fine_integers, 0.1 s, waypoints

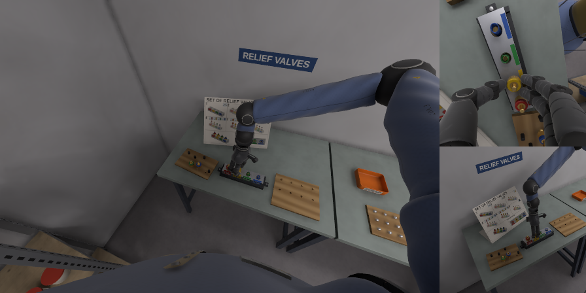R 616 -42 80, 1 0 -100, -82 58 -1, 27, tips 0 -25 177, 15 25 178, -15 24 179. Base. Camera 134 4 831, 63 8 -77, 12 -99 0
61586,-4168,7995,-14430,27815,-69,2669,0,-2481,17670,1517,2469,17844,-1517,2406,17867,0,0,0

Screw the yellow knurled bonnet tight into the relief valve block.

61610,-4082,7778,-22190,22120,-33,2709,0,-2501,17665,1517,2499,17839,-1517,2430,17861,-11,-7,1
